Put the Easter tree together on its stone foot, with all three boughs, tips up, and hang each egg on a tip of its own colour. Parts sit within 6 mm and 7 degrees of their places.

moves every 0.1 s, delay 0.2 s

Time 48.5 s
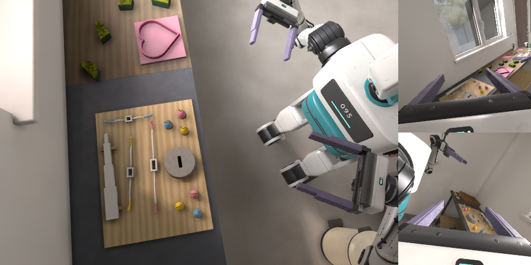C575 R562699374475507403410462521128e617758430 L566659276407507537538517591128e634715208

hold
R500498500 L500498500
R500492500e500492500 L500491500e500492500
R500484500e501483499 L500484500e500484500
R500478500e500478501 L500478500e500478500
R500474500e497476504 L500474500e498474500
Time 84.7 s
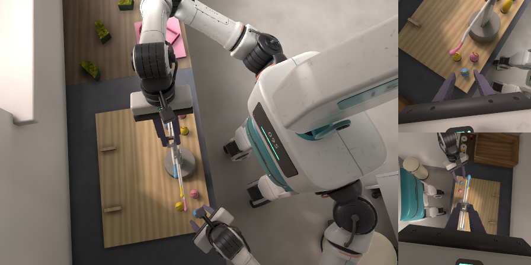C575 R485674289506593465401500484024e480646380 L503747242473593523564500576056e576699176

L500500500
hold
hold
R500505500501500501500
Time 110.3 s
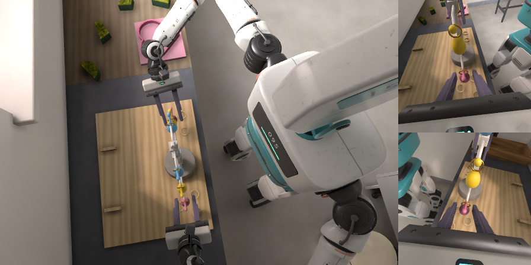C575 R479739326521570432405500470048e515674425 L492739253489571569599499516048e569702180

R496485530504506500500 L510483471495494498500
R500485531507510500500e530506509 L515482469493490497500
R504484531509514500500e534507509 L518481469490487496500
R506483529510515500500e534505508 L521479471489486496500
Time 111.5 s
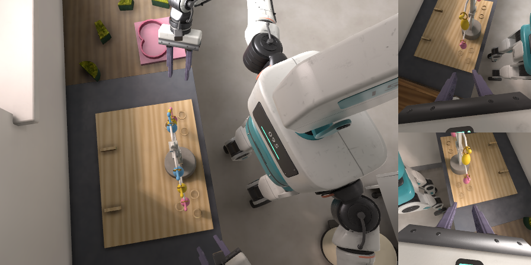C575 R486717361490590458403500524048e550678433 L511716221476591533582501557048e590681169

hold
hold
hold
hold
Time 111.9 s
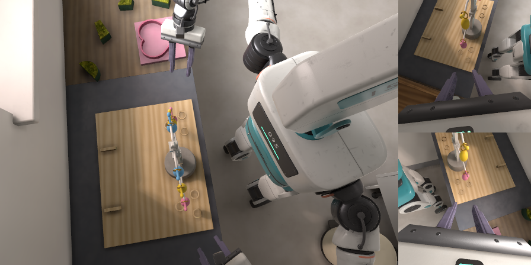C575 R487716363489591461404500527048e551678433 L511716221477591533582500557048e590681169

hold
hold
hold
hold
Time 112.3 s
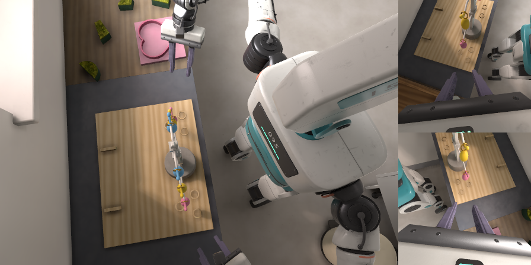C575 R487716363489591461404500527048e551678433 L511716221477591533582500557048e590681169

hold
hold
hold
hold
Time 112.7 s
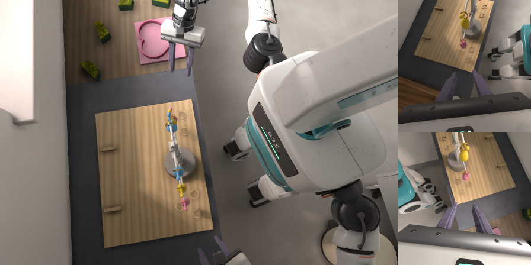C575 R487716363489591461404500527048e551678433 L511716221477591533582500557048e590681169

hold
hold
hold
hold
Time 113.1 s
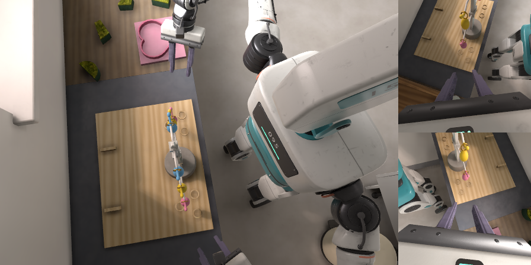C575 R487716363489591461404500527048e551678433 L511716221477591533582500557048e590681169

done
